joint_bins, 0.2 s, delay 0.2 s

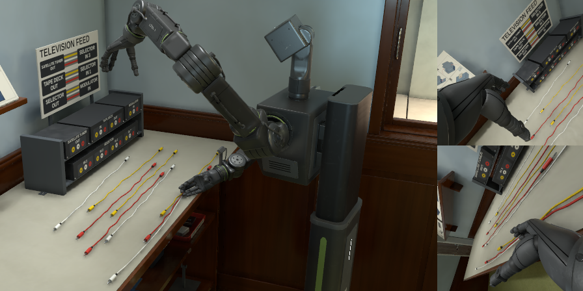R joints 48 46 -95 116 112 13 54, 377 41 56, -15 98 11, 86 18 -47, 81, tips 13 -10 103, 18 89 104, 4 89 105, -10 90 102, -19 83 88. L joints 160 41 -132 88 116 -73 34, 504 250 477, 1 0 -100, -100 0 -1, 81, tips 13 10 103, 18 -89 104, 3 -90 105, -11 -90 102, -24 -88 86. Torso joints 675. Base. Camera -535 1600 892, 43 -83 -36, -88 -48 3

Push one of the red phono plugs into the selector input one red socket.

131 128 125 129 130 128 127 255 128 128 128 128 128 128 128 128 128 128 128 128 126 129 128 129 129 128 129 128 128 128 255 128 128 128 128 128 128 128 128 128 128 128 128 128 128 128 128 128 128 128
